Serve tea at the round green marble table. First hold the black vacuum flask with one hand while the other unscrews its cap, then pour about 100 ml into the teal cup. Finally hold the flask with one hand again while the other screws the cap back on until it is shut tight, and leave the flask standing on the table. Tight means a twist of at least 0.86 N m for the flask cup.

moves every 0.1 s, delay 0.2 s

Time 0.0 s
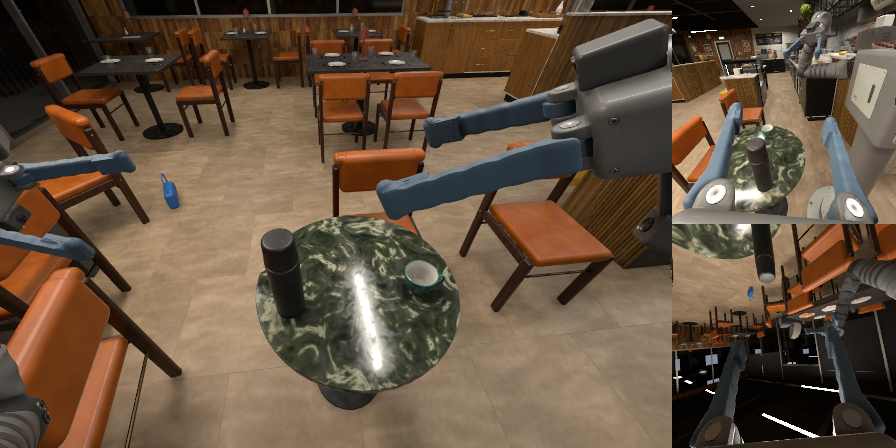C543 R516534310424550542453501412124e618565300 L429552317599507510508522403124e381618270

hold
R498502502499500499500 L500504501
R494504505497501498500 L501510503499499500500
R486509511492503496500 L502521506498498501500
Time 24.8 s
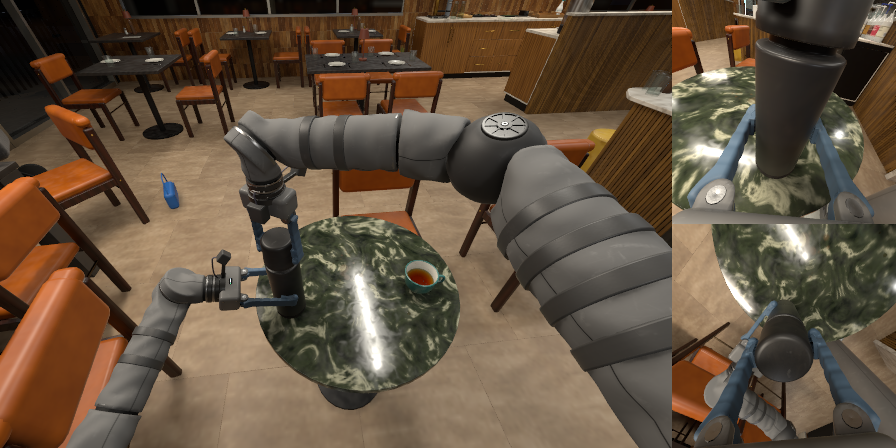C543 R467615352500600500582500442075e543539320 L471647353594526523524500403075e404638255

R500503500500566500500
R500503499500566501500e503512502
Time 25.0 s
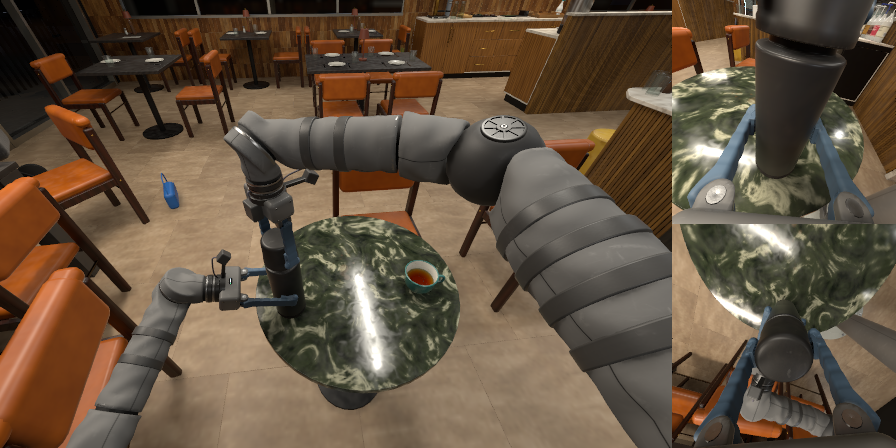C543 R467615352501600500553500415075e543540320 L471647353594526523524500403075e404638255

R500503500500566501500e503513502 L500500500500499500500
R499503500500565501500e502513502 L500500500500498500500
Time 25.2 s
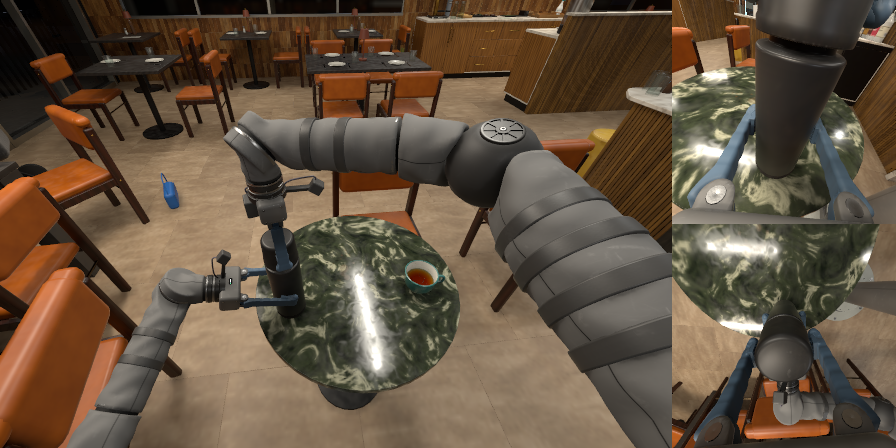C543 R467615352501600500515500401075e544542320 L471647353594526524525500403075e404638254

R499503500500565501500e502512502
R499503500500565501500e502512502
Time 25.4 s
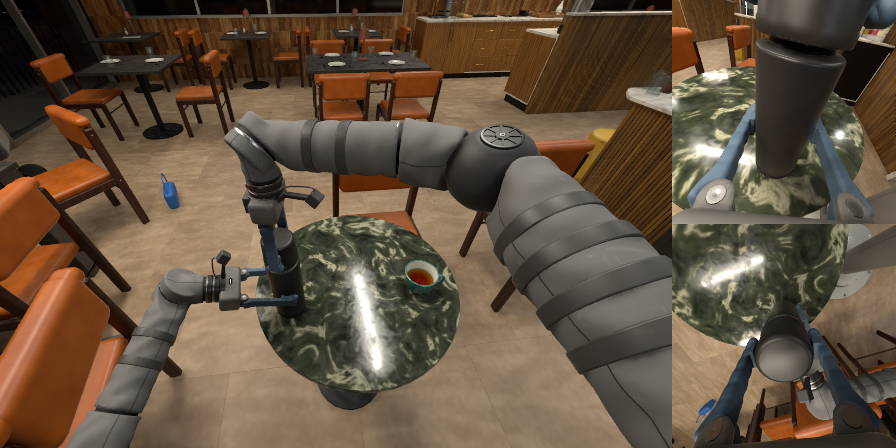C543 R467615352501600500475500403075e544544320 L471647353593526525525500403075e404638254

R500503500500565501500e502512502 L500500500500499500500
R500503500500566501500e502513501
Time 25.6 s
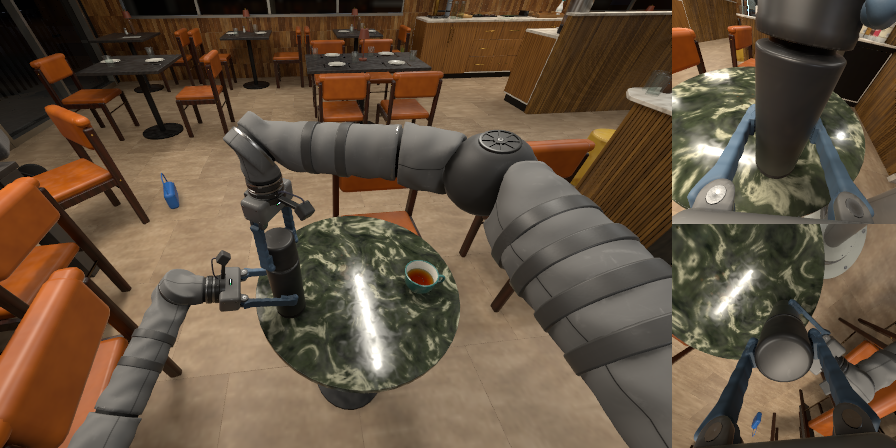C543 R467615352501600500439501421075e544545320 L471647353593526525526500403075e404638254

R500503500500566501500
R500503500500566500500 L500500500500499500500
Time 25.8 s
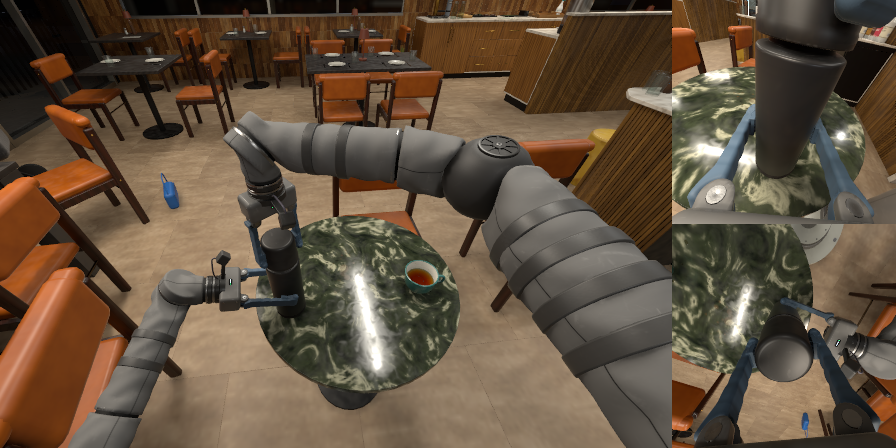C543 R467615352501600500413501451075e544547321 L471647353593526526526500404075e404638254

R500503500500565500500
R500503500500565500500 L500500500500498500500
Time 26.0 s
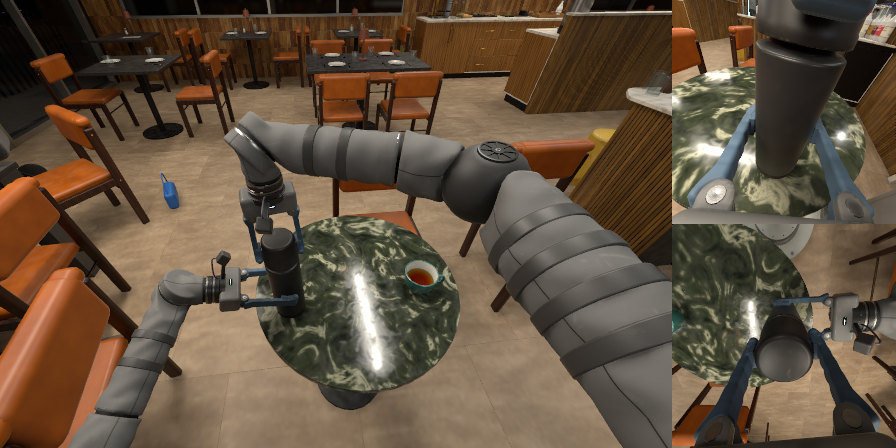C543 R467616352501600500401501490075e544549321 L471647353593526526527500404075e404638253

R500503500500565500500
R500503500500566500500e501518501
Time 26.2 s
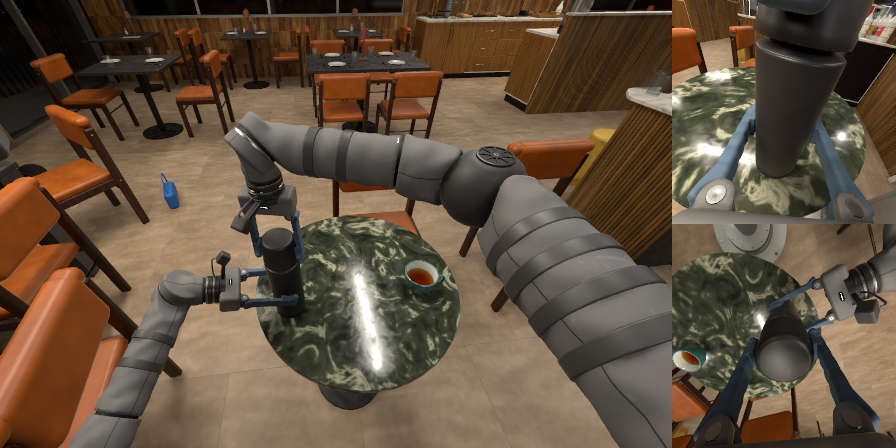C543 R467616352500600500404500529075e544551321 L471647353593526526527500404075e404638253

R500503500500566500500
R500503500500566500500
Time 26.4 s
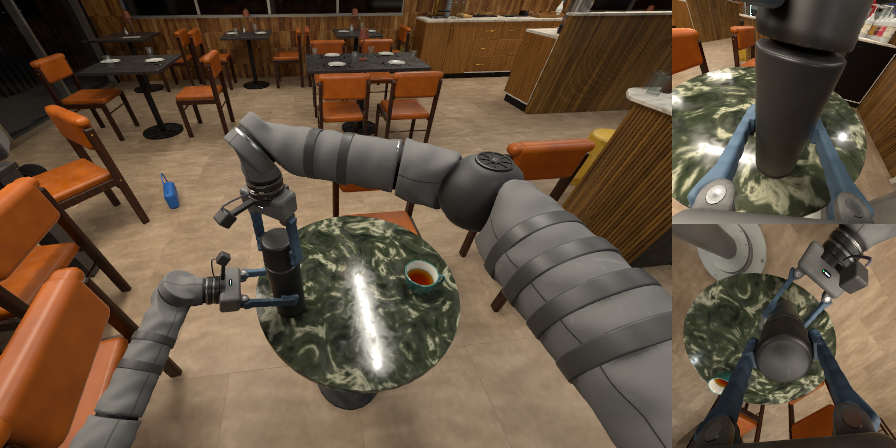C543 R467616352500600500424500564075e544553321 L471647353593526527528500404075e404638253

R500503500500565500500 L500500500500499500500
R500503500500565500500
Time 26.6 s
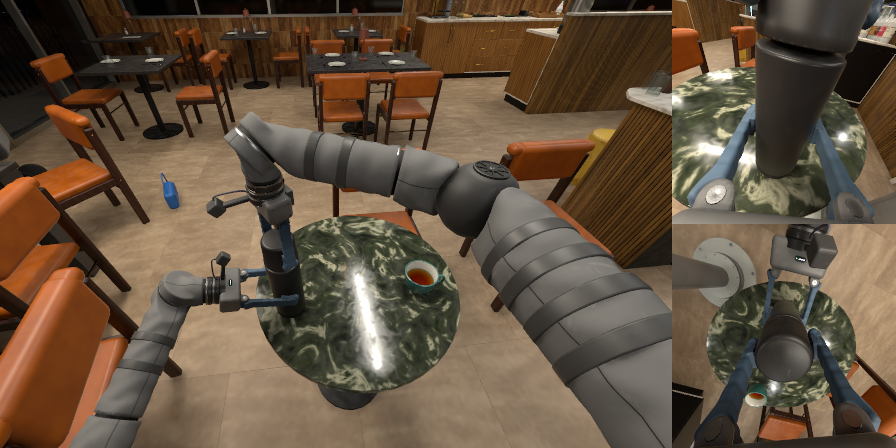C543 R467616352500600500455500589075e544556321 L471647353593526527528500404075e405638253

R501503500500565500500
R501503500500565500500
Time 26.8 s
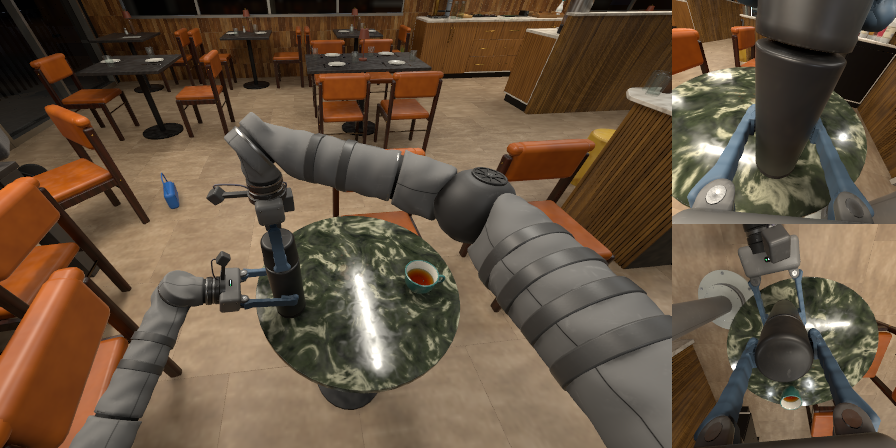C543 R467616352500600500494500600075e544558321 L471647353593526527528500404075e405639252

R501503500500560500500
R501503500500553500500
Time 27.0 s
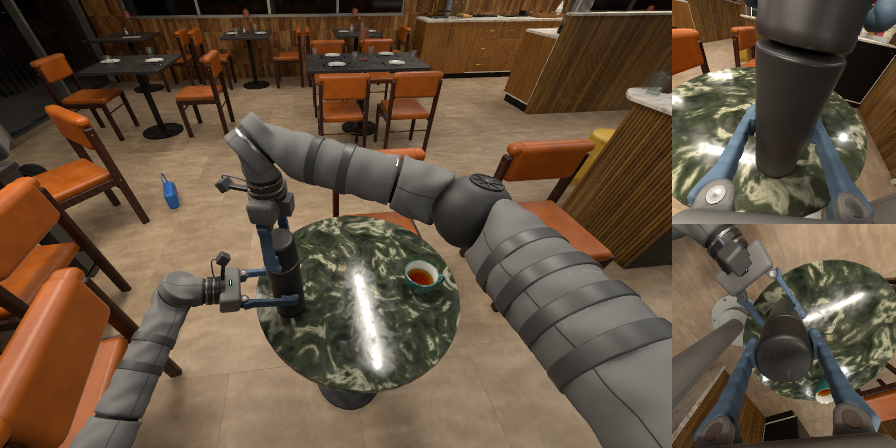C543 R467616352500600500533500594075e544561321 L471647353593526527528500404075e405639252

R501503500500540500500e497515498
R500503500500528500500e498512498
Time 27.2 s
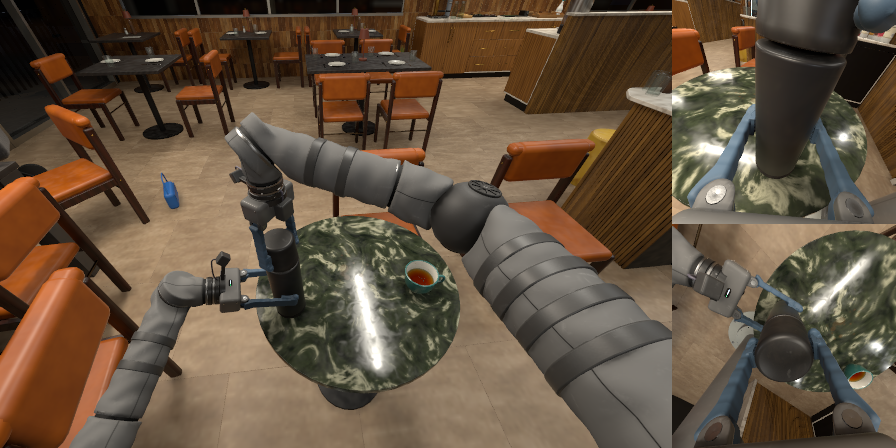C543 R467616352500600501562500579075e544563320 L471647353593526527528500404075e404638253

R500503501500518500500 L500500501
hold
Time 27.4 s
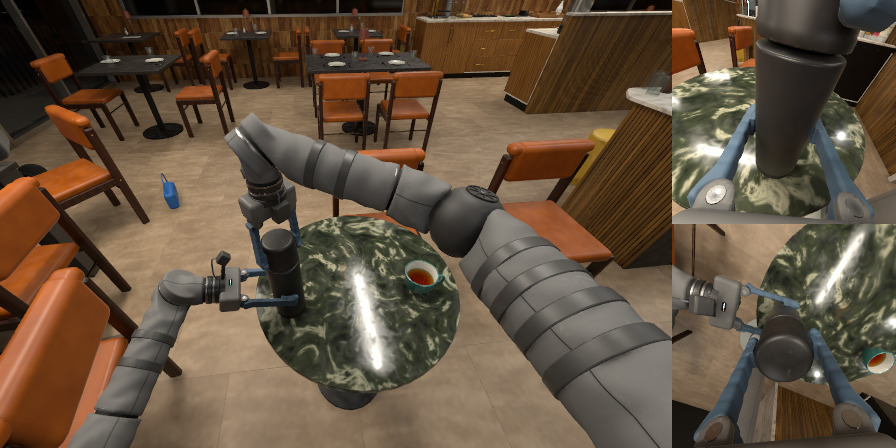C543 R467616352500600500574500567075e543564320 L471647353593526524525500403075e404638254

hold
L500500501500495500500
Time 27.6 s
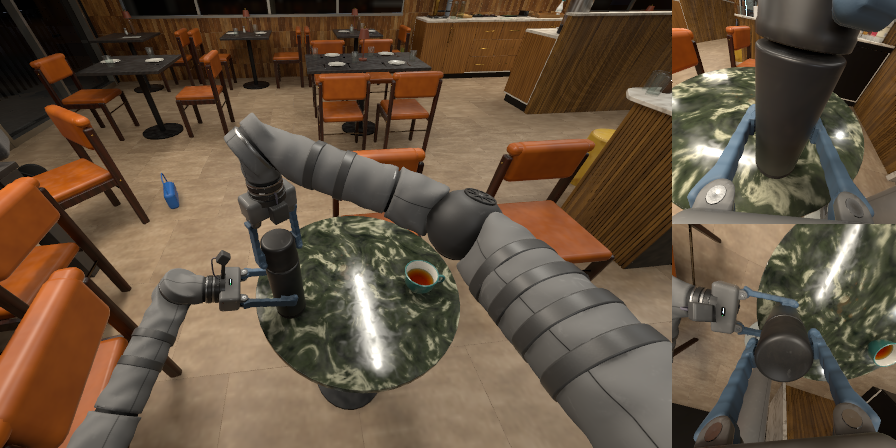C543 R467616352500600500577500564075e543565320 L471647353594526524525500403075e404638254

hold
hold
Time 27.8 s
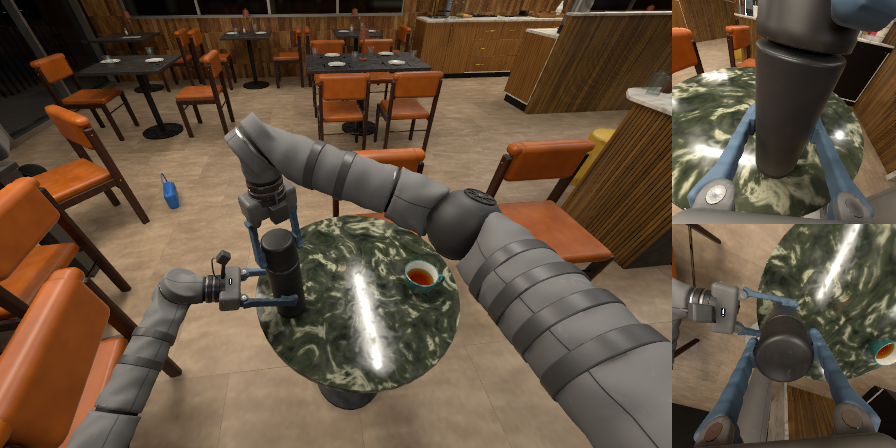C543 R467616352500600500577500564075e543565320 L471647353594526524525500403075e404638254

hold
hold
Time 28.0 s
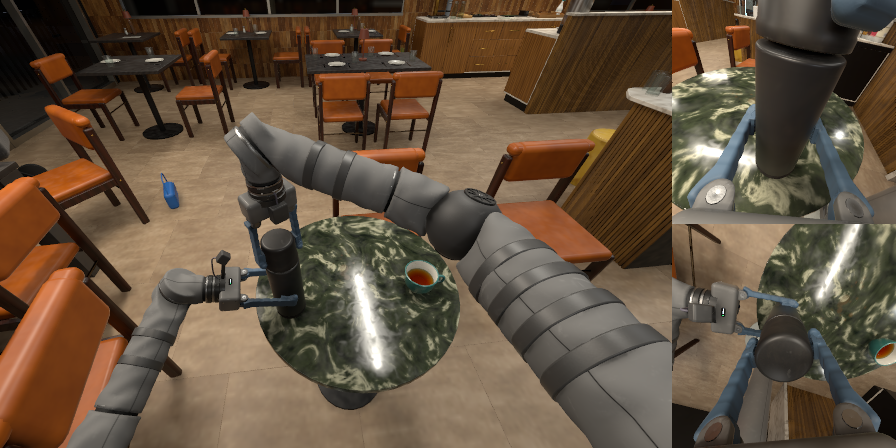C543 R467616352500600500577500564075e543565320 L471647353594526524525500403075e404638254

R501502500500503500528
R501501500500501500500 L500501501500495500540
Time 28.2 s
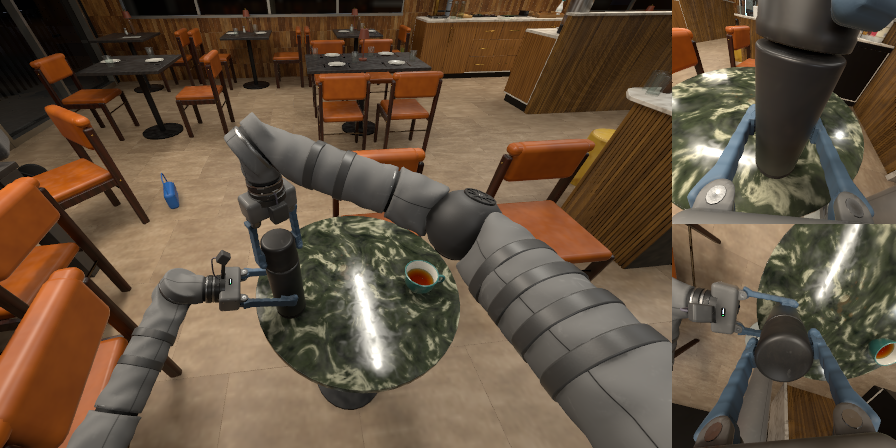C543 R467616352500600500577500564075e543565320 L471647353594526524525500403075e404638254

R500501500500501500500 L500501501500495500540
R500501500 L500501501500496500540
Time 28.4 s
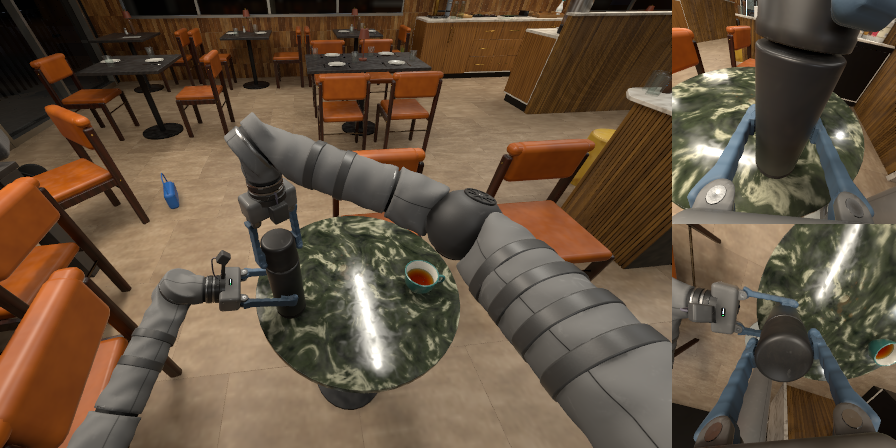C543 R467616352500600500576500565075e543565320 L471647353593526525526500403075e404638254

L500501501500497500540
L500501500500499499540
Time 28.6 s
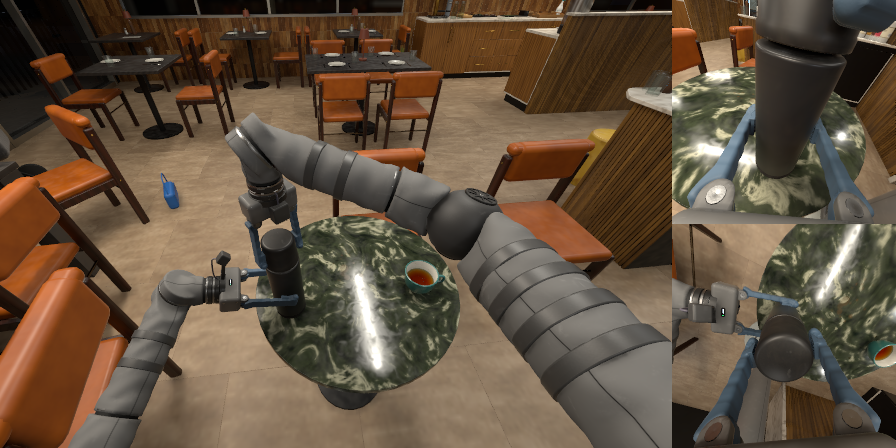C543 R467616352500600500576500565099e543565320 L471647353593526527528500404075e404638253

L500500500500500499535
L500500500500500500500
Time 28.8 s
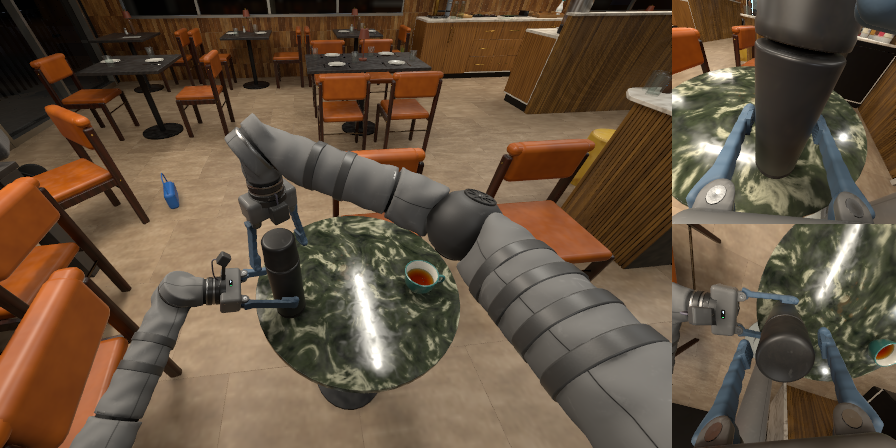C543 R467616352500600500577500564103e543565320 L471647353592526528529500404116e405639252

hold
R500499500
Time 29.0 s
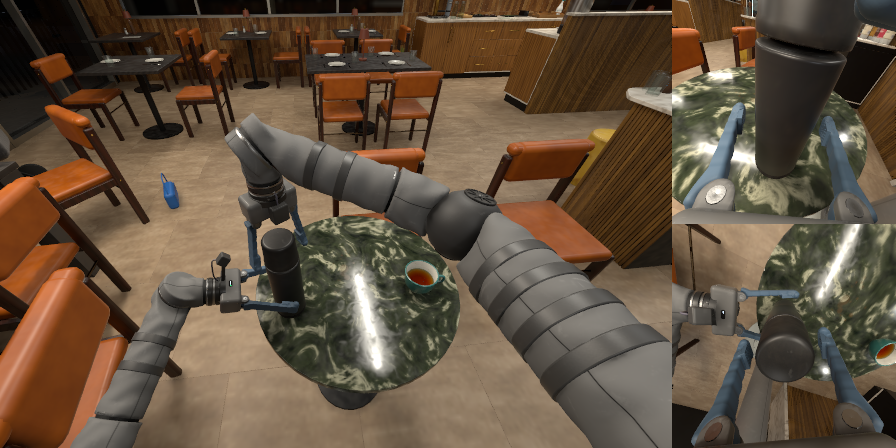C543 R467616352500600500577500564103e543565320 L471647353593526528529500404124e405639252

R500493500500498500500
R501485500500497500500 L499500500
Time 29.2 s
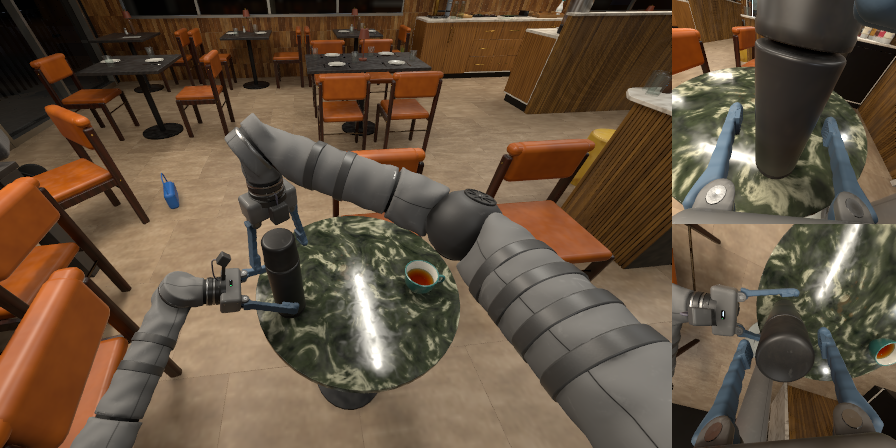C543 R467616352500600500577500564103e543565320 L471647353592526528529500404124e405639252

R502471498500494500500 L495498498
R503459497500492501518 L489496496
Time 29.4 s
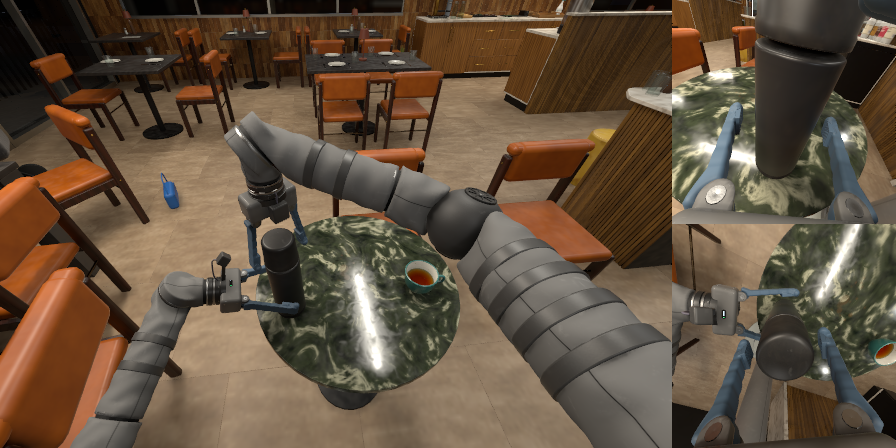C543 R467614352500600500576500565103e543563320 L471647353592526528529500404124e405639252

R505452493503491503500 L478492493e489497493
R507452490507491505521 L467488490
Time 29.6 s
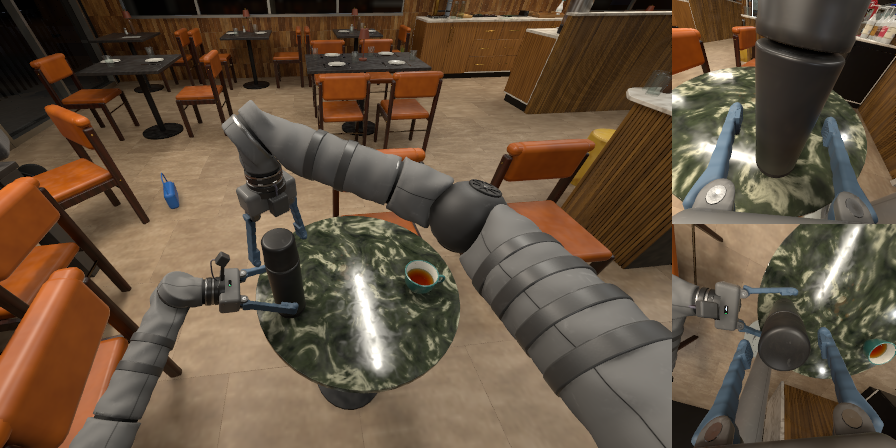C543 R468607351500600500573500569103e544558321 L469647353592526528529500404124e404638251

R510460488511492507500 L459482488
R510469486514493509500 L454476486
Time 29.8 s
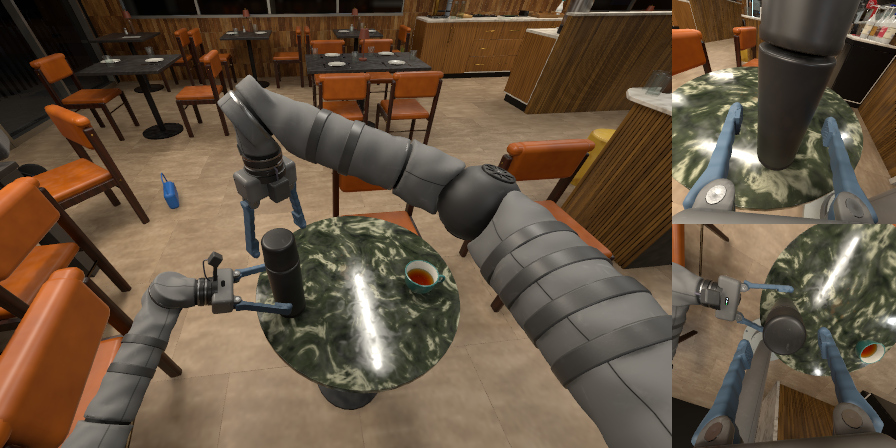C543 R468600350498600503570500572109e545556321 L466646352592526528529500404124e403638251

R511477485515494510500 L454470486
R513481483515495510500 L456467487e474485491
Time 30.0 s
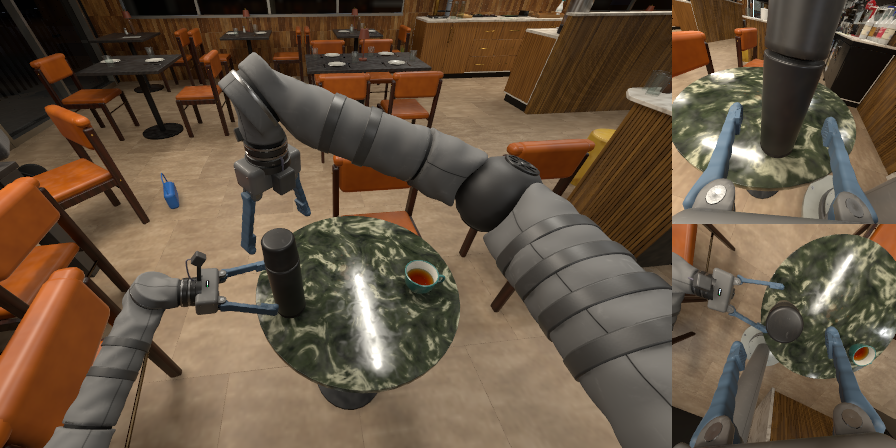C543 R471592347491599513565496576124e554553322 L456641349592526528529500404124e395635247

R514484482515495510500e534518499 L464468489
R515487480514495509500e530523497 L472472492
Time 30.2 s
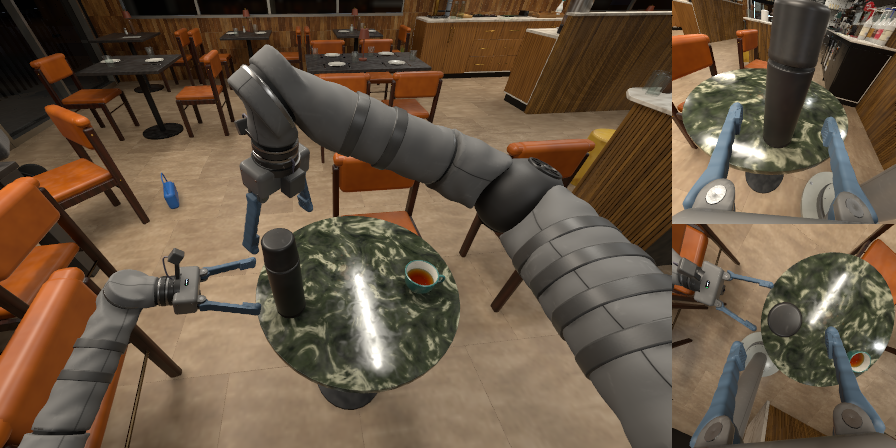C543 R473588344484596522563493577124e561555322 L447635346592527528529500404124e390632245

R516490478512495507500e525522496 L482479494
R516492479510495505500e521516496 L488486496
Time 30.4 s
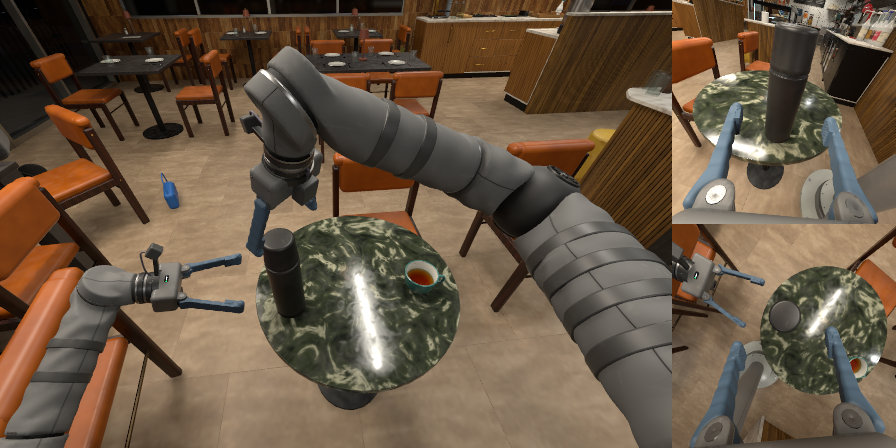C543 R476586341477592530561489578124e567559322 L442629344592526528529500404124e387630245

R514495483507496502500e516509497
R510497488503497501500 L498497500
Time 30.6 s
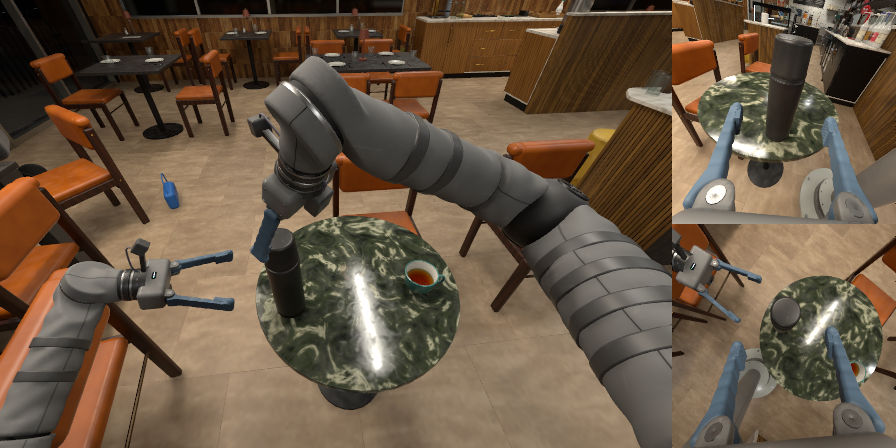C543 R478584337472589536559486579124e571562321 L439627343592526528529500404124e385629244

R505499493
hold
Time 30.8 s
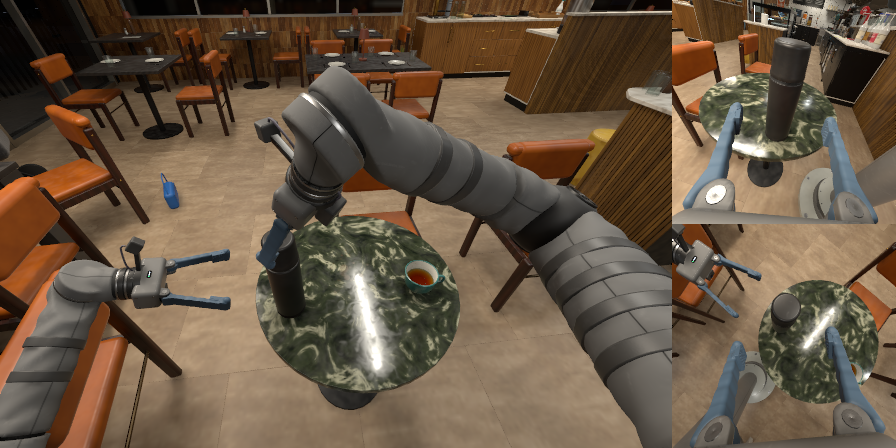C543 R480583335471588538558484580124e573563321 L439626343592526528529500404124e385629244

R500500499500500499500
hold
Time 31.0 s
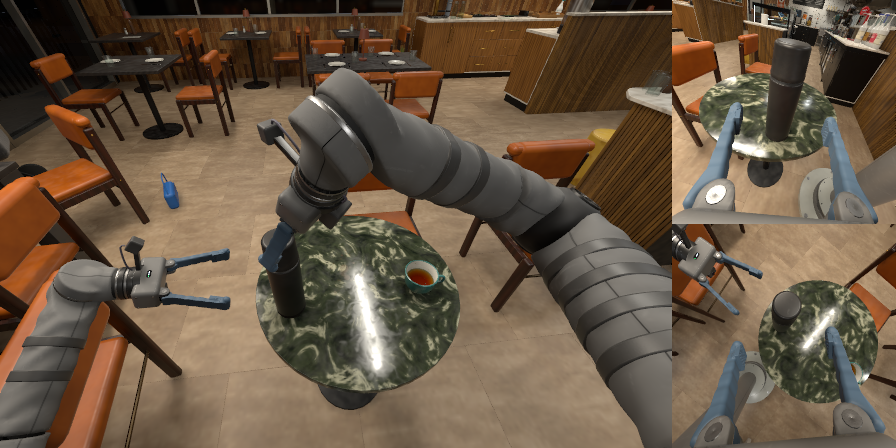C543 R481583333470588538557484581124e574564320 L439626343592526528529500404124e385629244

hold
hold
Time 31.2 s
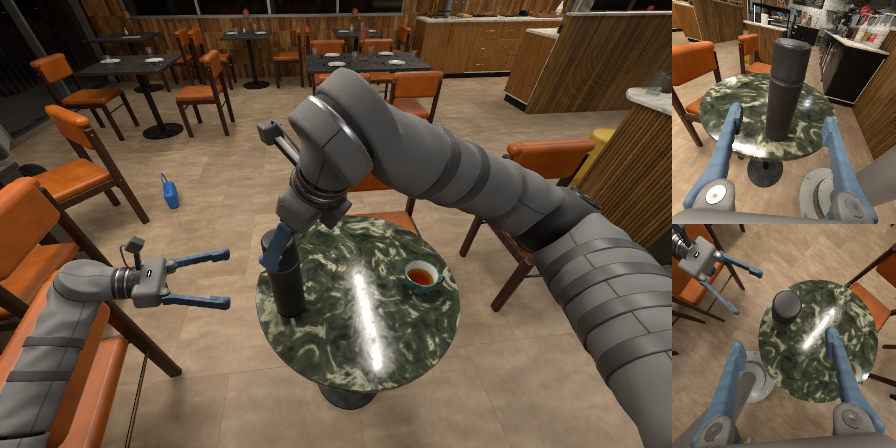C543 R481583333471588538557484581124e574563321 L439626343592526528529500404124e385629244

hold
hold
